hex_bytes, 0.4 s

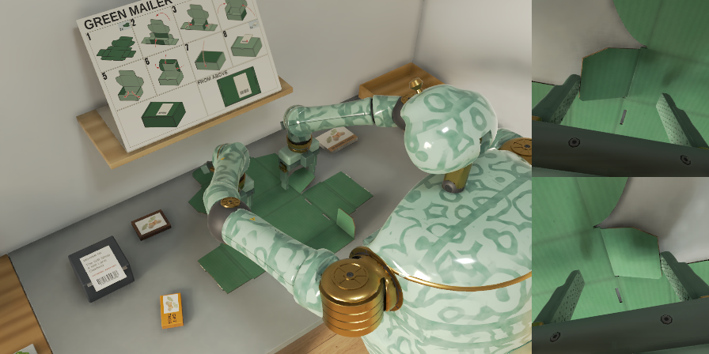R 73 1178 1195, 1 100 1, 78 -1 62, 90. L -109 1178 1043, -3 100 -3, 78 4 62, 91. Base. Camera 1982, -1 70 71, 100 2 0

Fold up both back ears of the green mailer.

8048E08F99937F57FE2F37FC72590E6668037FC2D8800800800
